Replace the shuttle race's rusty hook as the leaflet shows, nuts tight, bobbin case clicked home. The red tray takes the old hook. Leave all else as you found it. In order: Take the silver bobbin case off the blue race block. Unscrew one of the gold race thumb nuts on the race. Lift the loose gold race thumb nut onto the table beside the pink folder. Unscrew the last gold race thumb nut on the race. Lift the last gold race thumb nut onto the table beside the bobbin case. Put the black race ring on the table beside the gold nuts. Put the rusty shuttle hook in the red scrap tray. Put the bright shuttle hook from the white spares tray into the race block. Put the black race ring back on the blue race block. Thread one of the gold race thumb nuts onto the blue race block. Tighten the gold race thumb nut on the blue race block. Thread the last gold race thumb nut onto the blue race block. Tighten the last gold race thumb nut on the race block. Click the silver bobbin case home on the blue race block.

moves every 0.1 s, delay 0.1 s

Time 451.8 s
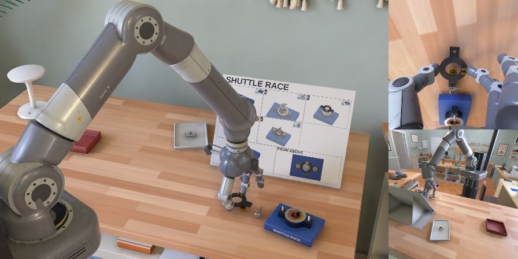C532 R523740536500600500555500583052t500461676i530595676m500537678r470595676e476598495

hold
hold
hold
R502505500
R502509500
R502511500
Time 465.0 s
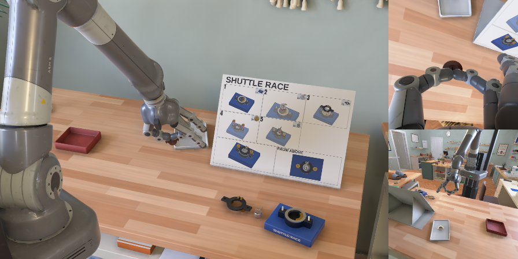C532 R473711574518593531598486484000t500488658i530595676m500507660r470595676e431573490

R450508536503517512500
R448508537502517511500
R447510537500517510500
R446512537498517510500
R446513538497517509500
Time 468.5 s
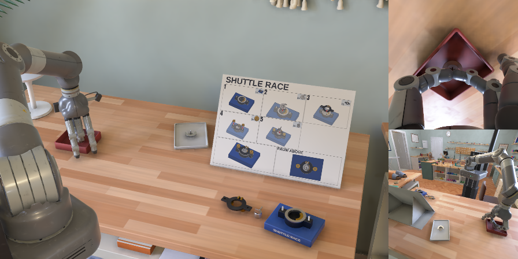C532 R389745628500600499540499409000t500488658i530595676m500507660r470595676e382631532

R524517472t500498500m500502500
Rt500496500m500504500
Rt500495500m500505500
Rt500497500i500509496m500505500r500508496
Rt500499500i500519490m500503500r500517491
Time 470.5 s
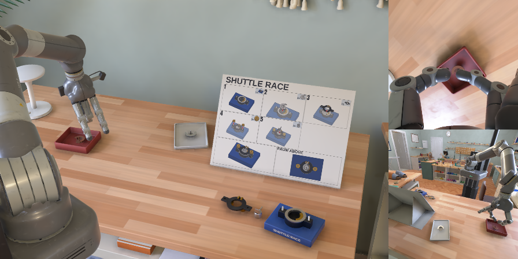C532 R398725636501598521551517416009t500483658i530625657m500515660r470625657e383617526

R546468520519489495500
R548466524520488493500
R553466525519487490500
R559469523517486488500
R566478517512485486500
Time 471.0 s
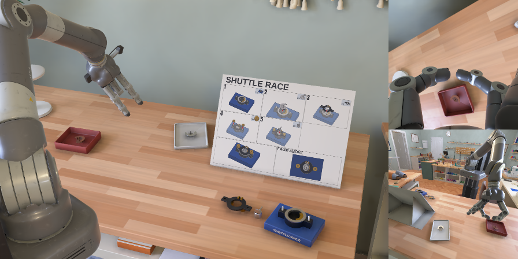C532 R421706651505584554574533441010t500482658i530625657m500515660r470625657e398600521

R572492509506484485500
R573507499499484485500
R571520489493485487500
R565529482490485490500
R560534477489485494500
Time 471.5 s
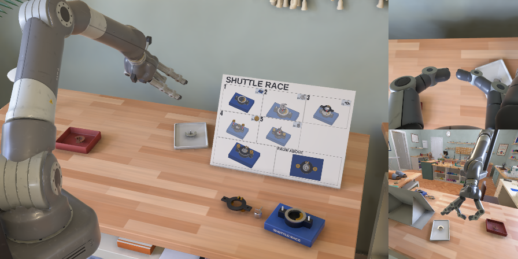C532 R456706652510581557594510468010t500482658i530625657m500515660r470625657e422600523

R557539473487486496500
R553542471486486498500
R546541472487487500500
R541540473488489501500
R532535479491491501500
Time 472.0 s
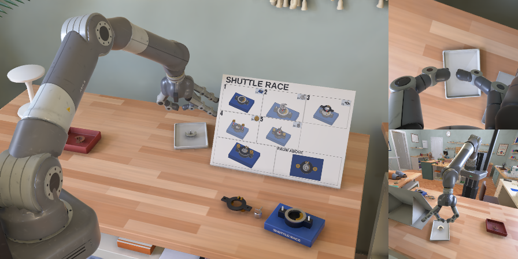C532 R483727638502593537600500494010t500482658i530625657m500515660r470625657e442614529

R519528487495495501500
R508518493
R503508496499500500500
hold
hold
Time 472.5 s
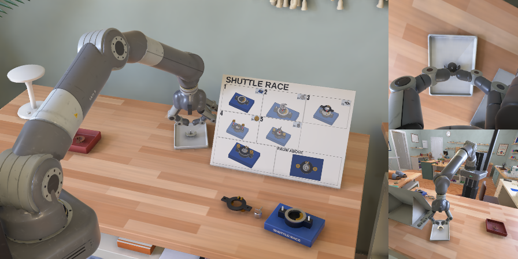C532 R489737634500595530600500501010t500482658i530625657m500515660r470625657e450624531

hold
hold
hold
R502500498
R502500499
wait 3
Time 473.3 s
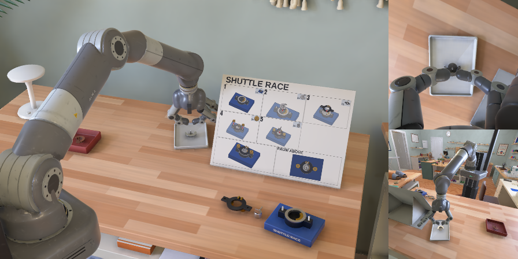C532 R489737634500595530600500501010t500482658i530625657m500515660r470625657e450624531

R503510496500499501500
R503519495
R503522495500499500500
R502517497
R502510497
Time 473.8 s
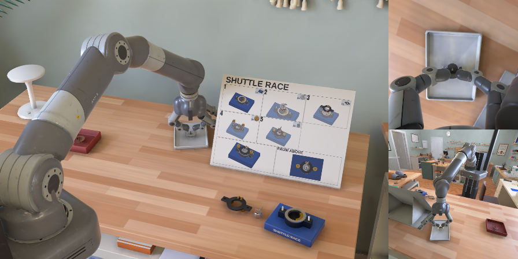C532 R489744634499595530600500503010t500482658i530625657m500515660r470625657e451627532

hold
hold
Rt500504500m500496500
Rt500505500m500495500
Rt500505500m500495500
Rt500504500m500495500
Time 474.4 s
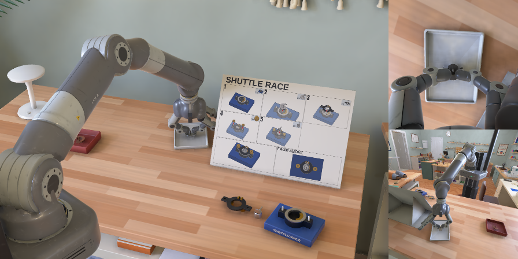C532 R489745634499595530600500503004t500485658i530625657m500513660r470625657e451629532

Rt500504500m500495500
Rt500501500m500499500
Rt500502498i500498501m500495497r500499501
Rt500503498i500495504m500494497r500497503
Ri500493506m500494497r500495504
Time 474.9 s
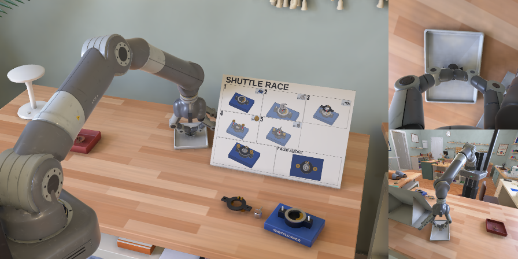C532 R489745634499595530600500503000t500489658i530624658m500508660r470624657e451629532

R503501497i500493505r500494505
R503498497t500504498i500492506m500493496r500493505
R503495497t500505497i500492506m500492495r500492506
R503492497i500493505m500491495r500492506
R502491497t500506496i500492505r500492505
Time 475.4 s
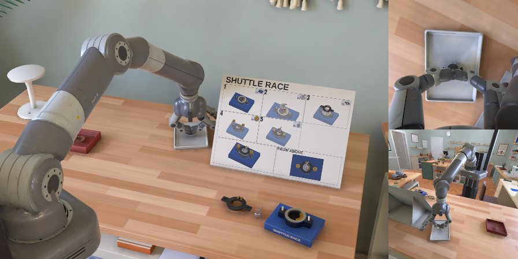C532 R489743633499595530600500503000t500488658i530613666m500508660r470615665e451628532

R502489498i500492505m500490494r500493505
R503488498t500507496i500492505m500489494r500494504
R503492498i500493504m500488493r500494503
Rt500508495r500497502
Ri500496502m500487492r500497502
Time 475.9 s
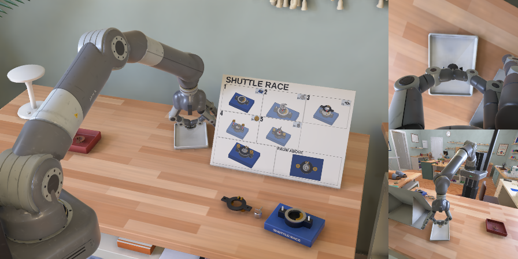C532 R489737633500595530600500503000t500488658i530601673m500507660r470604672e450624531

Rt500509495i500496502r500496502
R501501496500501501500r500498501
R492499492499507501500t500509494i500497501m500486491r500499500
R481497487498514501500r500498501e450502514
R469493479498523501500e433493513
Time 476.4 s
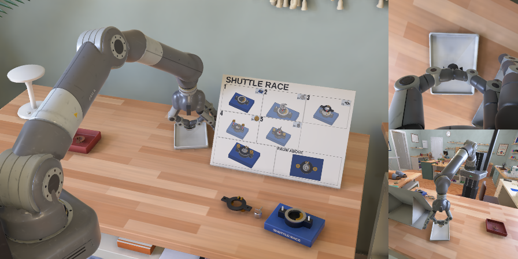C532 R487737632500595530600501498000t500489658i530596676m500508661r470600674e448622531

R463490470497531501500
R465487462497536500500
R469487455498538500500
R481488448499539500500
R495489441500539499500
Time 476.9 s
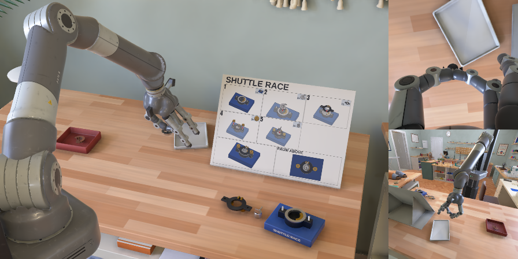C532 R467731615515596522582501443000t500489658i530595676m500508661r470598675e418605527

R511492439500535499500
R524494440499530499500
R536496443499524500500
R544498446499519500500
R548500448499516500500
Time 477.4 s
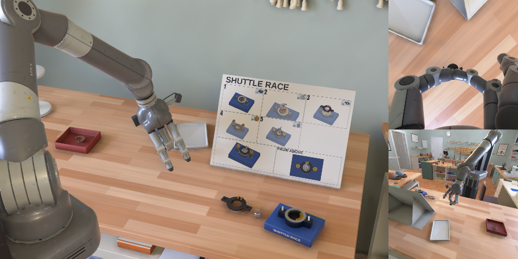C532 R473726583527596510535501406000t500489658i530595676m500508661r470598675e404597519

R549502450499514500500
R549502452499514500500
R550502453500514501500
R552502454500514501500
R553503455499515500500
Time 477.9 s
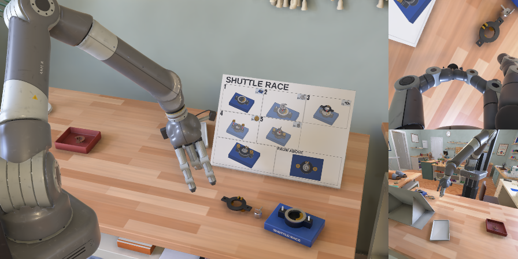C532 R498725556529596503507501400000t500489658i530595676m500508661r470598675e418594519

R553504458499515500500
R554505461500516501500
R556505462500517501500
R557505463499517500500
R557505466499517500500
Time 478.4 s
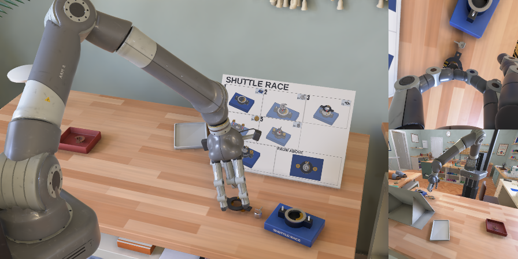C532 R528725533528596494476501403000t500489658i530595676m500508661r470598675e438601522

R557505468500517499500
R554506470500516499500
R548507474500514499500
R533511483499510499500
R518516491499505499500
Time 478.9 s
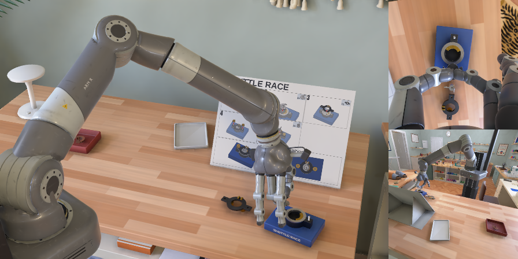C532 R557727516525596485447500415000t500489658i530595676m500508661r470598675e461617523

R508513497
R503508499
hold
hold
hold
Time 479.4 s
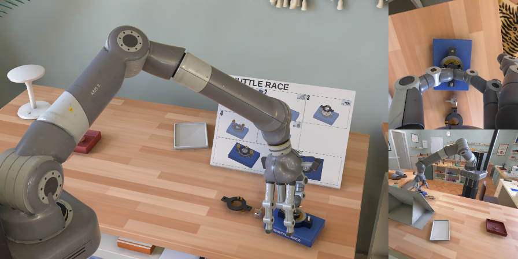C532 R561731513525595483443500418000t500489658i530595676m500508661r470598675e465623523

hold
R502503501
R502504502
hold
R502504501
hold
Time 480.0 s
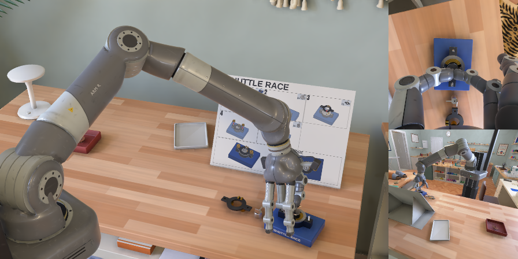C532 R561732513525595483443500418000t500489658i530595676m500508661r470598675e465623524

hold
R502505500500502502500
R502508500499503504500
R503510500
R503509500
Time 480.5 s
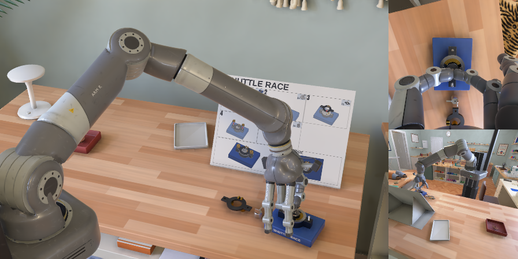C532 R561733513523596482441498419000t500489658i530595676m500508661r470598675e466625524

R502507500
R502506500
R503506500
R503506500
R502505500
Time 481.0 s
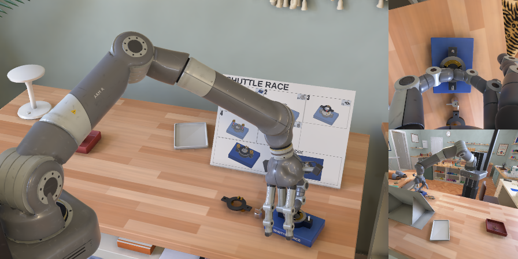C532 R562736513522596481441498419000t500489658i530595676m500508661r470598675e468627524

R502505500
R502506500
R502506500t500507495m500489494r500499500
Rt500502498m500496498r500499500
R502504500500500501500t500499500m500501500r500501500
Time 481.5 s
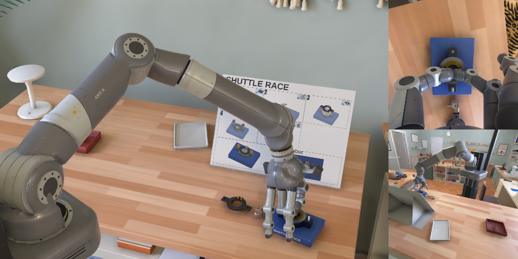C532 R562737513522596482441498419000t500489658i530595676m500508661r470598675e468628524

Rt500498500m500502500r500501500
Rt500496500m500504500
Rt500495500m500505500
Rt500497500i500505497m500505500r500505497
Ri500516491m500503500r500514492
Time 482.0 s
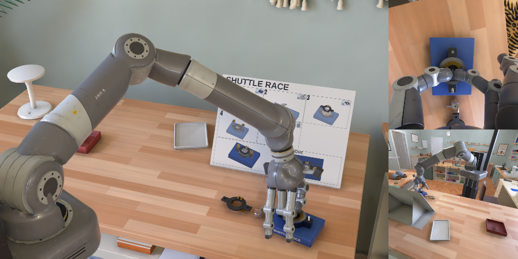C532 R562737513522596482441498419002t500485658i530595676m500511660r470598675e468628524

Ri500520488r500519487
Ri500519488r500517488
Ri500514490r500510492
Ri500509493r500508493
Ri500506495r500505496
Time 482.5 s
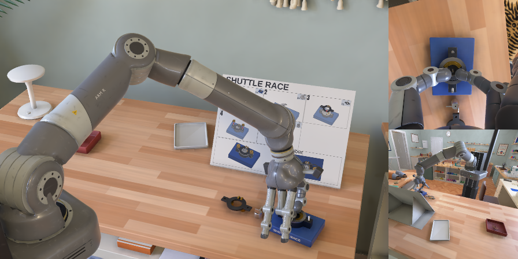C532 R562737513522596482441498419007t500484658i530619662m500514661r470618663e468628524

R502500501r500505496
R502489501
R501478501
R501475500
R502478500
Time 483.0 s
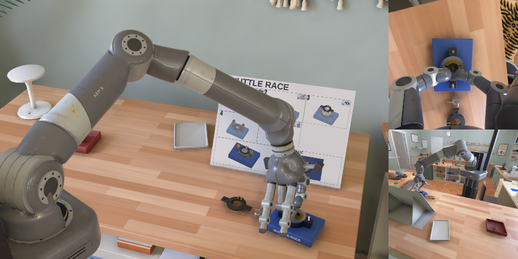C532 R562732513522596482441498419007t500484658i530624657m500514661r470624657e467625523

R503489500
R503498500
hold
hold
Rt500497503m500503502
Rt500482515m500519514
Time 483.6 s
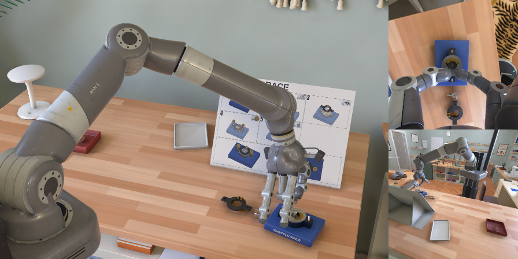C532 R562725513522596482441498419007t500484658i530624657m500514661r470625657e466621522

Rt500456522m500546521
Rt500437516m500562515
Rt500444505m500555503
hold
Rt500482495m500514496
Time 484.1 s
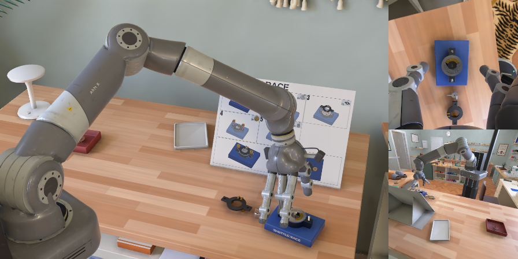C532 R562725513522596482441498419126t500427681i530624657m500576682r470625657e466621522

Rt500491496
Rt500494497m500502499
R500502502499494502500t500505499m500492500
R496502504498485504500t500511500m500488500
R491503506496475507500t500512500m500489500
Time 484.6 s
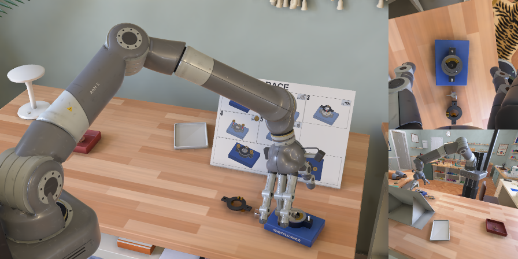C532 R561725513521596482444497417152t500410676i530624657m500588678r470625657e466620522

R486503510494464509500t500510500m500489500
R483502512494457510500t500507500m500489500
R481502512495454511500t500506500m500489500
R481502511495453511500t500506499m500489499
R482502512495452511500t500507499m500489500
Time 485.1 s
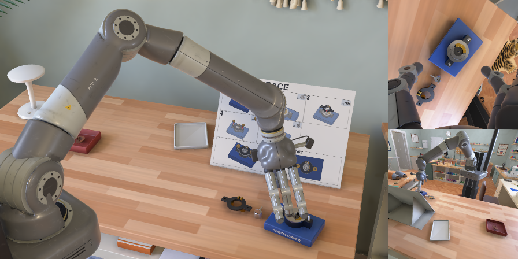C532 R552725519517598486513484402120t500425677i530624657m500568678r470625657e465609515

R482503512496452510500t500507499m500488500
R482502512497452509500t500508500m500487500
R481502512497452509500t500509500m500488500
R482502512498452508500t500509500m500495500
R482502512499452508500t500509500m500495500
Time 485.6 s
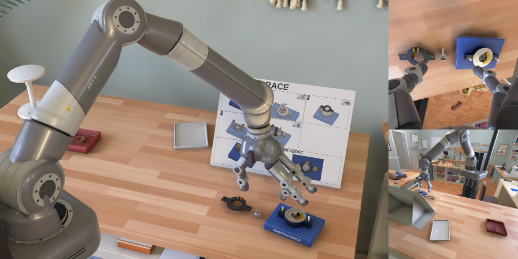C532 R541725525511599491588486455091t500436676i530624657m500550678r470625657e467598504

R482502512499452507500t500509500
R482503512500452507500t500510500
R481505512500452507500t500509500m500498500
R482512511501453505500t500501500i500500501m500495500r500499501
R483521511502456504500t500505500i500495504m500488499r500496504
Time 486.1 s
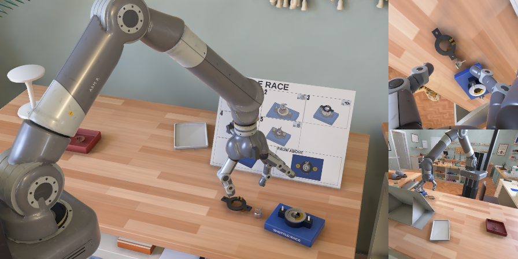C532 R529725532504600497589498546073t500449676i530624657m500545678r470625657e470592494

R488526508501467504500t500501500i500499500m500499500r500499500
R495525504501483503500t500504500i500502498m500504500r500501499
R500519502501494501500i500505496r500503497
hold
Ri500504497r500504496
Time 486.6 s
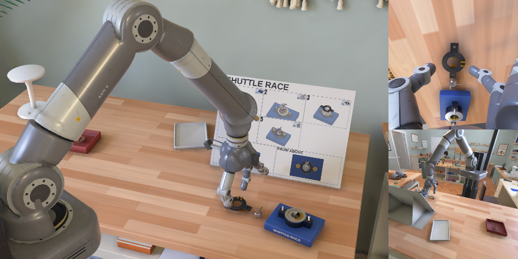C532 R523736536500600500555500583068t500452676i530621660m500543678r470622660e476595492

hold
Ri500501499r500504496
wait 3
Ri500502498
hold
hold
R502510500
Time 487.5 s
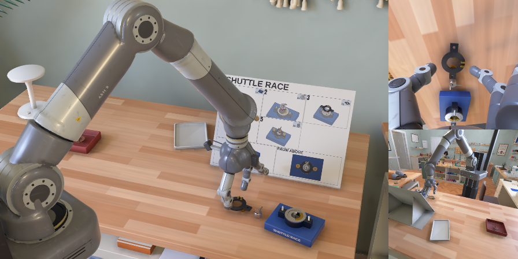C532 R523736536500600500556500583068t500453676i530623659m500544678r470622660e476595492

R503518500
R503520500
R502517500
R501510500
hold
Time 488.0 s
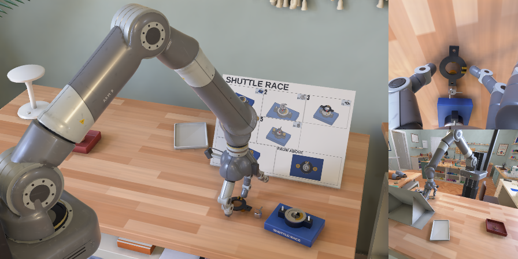C532 R523744536500600500556500583068t500453676i530623659m500544678r470622660e479599493

R502502500
Rt500504500i500502498m500496500r500503497
Rt500512500m500489500
Rt500504500i500501499m500495500r500502498
Rt500502500i500502498r500503497
Rt500503499m500496499
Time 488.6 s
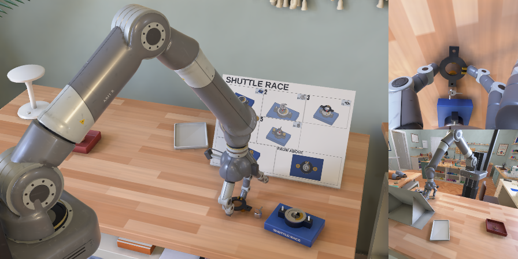C532 R523744536500600500556500583056t500459676i530622660m500538678r470621660e480600493

Rt500508498i500500499m500488498r500501499
Rt500513497i500496503m500481496r500497502
Rt500514497i500493505m500481495r500494505
Ri500494504m500481495r500494505
Ri500497502r500496503
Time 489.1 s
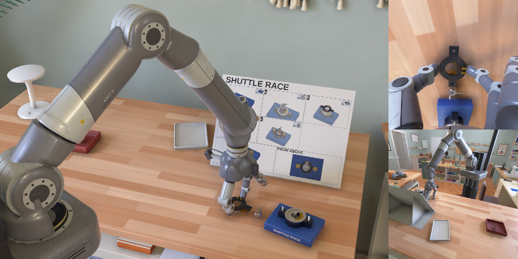C532 R523744536500600500556500583052t500461675i530611668m500536678r470613667e480600493

Ri500499500r500496503
hold
hold
R502496500e470491523
R502488500
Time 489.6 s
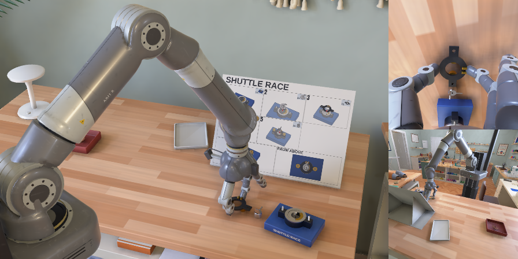C532 R523744536500600500556500583052t500461675i530603674m500536678r470609670e480600493

R502480499
R505475497
R516472491
R529474484
R540485478
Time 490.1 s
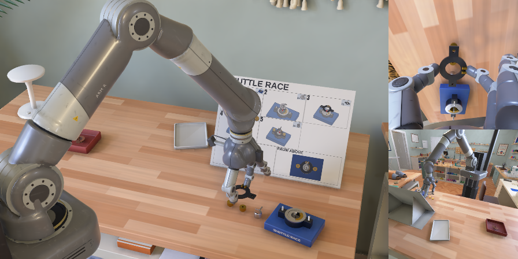C532 R527730533501600500555499583052t500461675i530602674m500536678r470609670e475593490

R546497475
R548503474500501500500
R548503474
R545502475
R541503478501500500500
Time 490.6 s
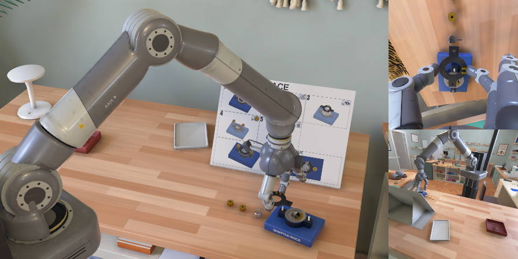C532 R551727519500600501556499583052t500461675i530602674m500536678r470609670e486599483

R531508485
R519511491
R509510498
R504506500
hold
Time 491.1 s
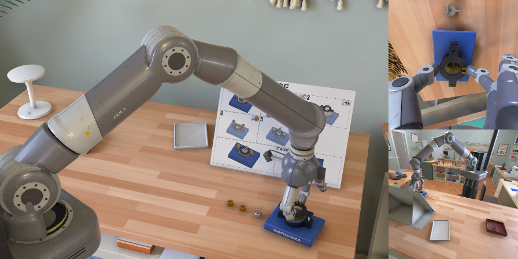C532 R562731513500600502556498583052t500461675i530602674m500536678r470609670e494607479

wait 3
R503502501
hold
R503504501
R502505501
R502505501
